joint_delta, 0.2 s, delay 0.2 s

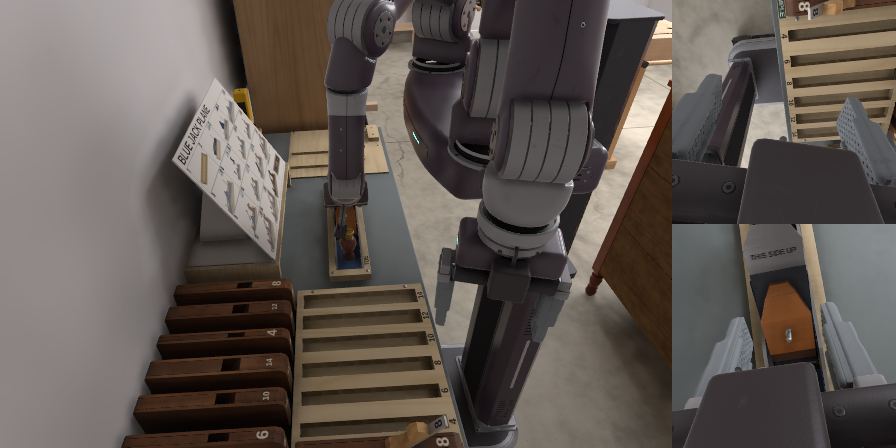R joints -49 52 49 75 141 -47 -4, 276 -98 108, 0 -70 -71, -100 0 1, 57. L joints 75 0 34 121 1 26 -1, 131 445 322, 0 -1 -100, 96 -28 1, 94. Torso joints 936. Base. Camera 296 759 716, 1 -79 -62, -100 3 -5

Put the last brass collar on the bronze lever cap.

R554355556631404562501500 L500501500499500500499500 B500500500
